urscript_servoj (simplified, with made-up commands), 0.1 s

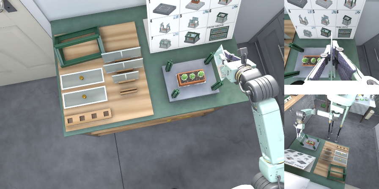R joints 78 95 -63 92 -91 72 9, 823 -265 225, 70 8 -71, 12 -99 1, 2. Torso joints 589. Base. Camera 519 84 1035, 22 -2 -98, -8 -100 1
servoj([1.3560, 1.6591, -1.1037, 1.5988, -1.5900, 1.2567, 0.1596])
rq_move(251)
set_torso([0.589])
set_base([0.000, 0.000, 0.0000])

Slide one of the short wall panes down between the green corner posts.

servoj([1.3514, 1.6578, -1.1080, 1.5963, -1.5937, 1.2538, 0.1604])
rq_move(255)
